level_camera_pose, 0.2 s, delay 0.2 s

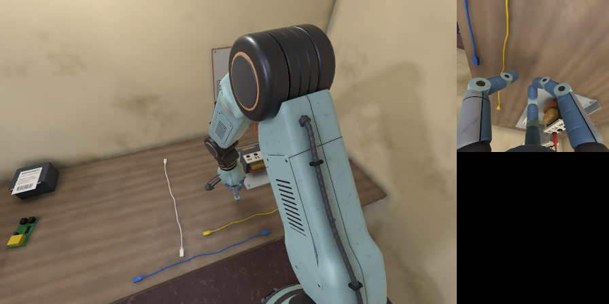R 29 651 452, 19 98 4, -15 -1 99, 19, tips 0 -36 147, 7 4 147, -8 4 147. Base. Head -33 45. Camera 742, 0 71 70, 100 0 0
R507663363519598504485499599019t500500500i500500500m500500500 B500500500 E500500

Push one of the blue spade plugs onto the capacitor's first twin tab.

R508663363519598504484499599018i499500500m501500499 B402448570
